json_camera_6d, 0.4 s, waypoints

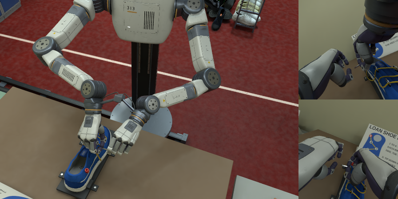R -176 185 1051, 23 83 51, -34 56 -75, 0, tips 17 37 106, 19 52 108, 6 44 66, -10 42 59, -21 41 53. L -136 192 1031, -47 84 26, 25 -15 96, 5, tips 18 -33 106, 18 -61 108, 7 -43 74, -10 -41 67, -21 -39 60. Base. Camera 1945, 4 -65 -76
{"right": {"position": [-0.176, 0.185, 1.051], "rotation": [0.910, -0.001, -0.415, -0.343, 0.564, -0.752], "gripper": 0.000, "thumb": [0.017, 0.037, 0.106], "index": [0.019, 0.052, 0.108], "middle": [0.006, 0.044, 0.066], "ring": [-0.010, 0.042, 0.059], "little": [-0.021, 0.041, 0.053]}, "left": {"position": [-0.136, 0.192, 1.031], "rotation": [-0.845, -0.516, 0.138, 0.249, -0.152, 0.957], "gripper": 0.005, "thumb": [0.018, -0.033, 0.106], "index": [0.018, -0.061, 0.108], "middle": [0.007, -0.043, 0.074], "ring": [-0.010, -0.041, 0.067], "little": [-0.021, -0.039, 0.060]}, "base": [0.000, 0.000, 0.000]}

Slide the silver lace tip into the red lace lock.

{"right": {"position": [-0.190, 0.193, 1.036], "rotation": [0.984, 0.166, -0.064, -0.140, 0.504, -0.852], "gripper": 0.000, "thumb": [0.018, 0.040, 0.105], "index": [0.019, 0.050, 0.106], "middle": [0.006, 0.044, 0.067], "ring": [-0.010, 0.042, 0.059], "little": [-0.021, 0.041, 0.053]}, "left": {"position": [-0.041, 0.158, 1.016], "rotation": [-0.846, -0.516, 0.138, 0.249, -0.152, 0.957], "gripper": 0.005, "thumb": [0.017, -0.032, 0.106], "index": [0.018, -0.061, 0.108], "middle": [0.007, -0.043, 0.074], "ring": [-0.010, -0.041, 0.066], "little": [-0.021, -0.039, 0.060]}, "base": [0.000, 0.000, 0.000]}
